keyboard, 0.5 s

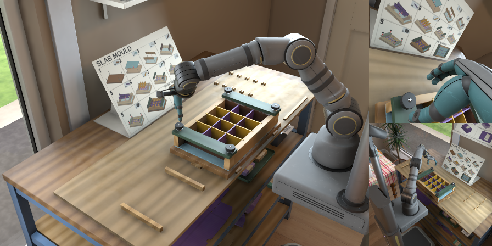R -21 713 1121, 0 100 0, -10 0 99, 60, tips 13 3 105, 20 75 106, 6 76 105. Base. Camera 879, 0 56 83, 100 1 0

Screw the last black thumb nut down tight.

> d79 r35 s18
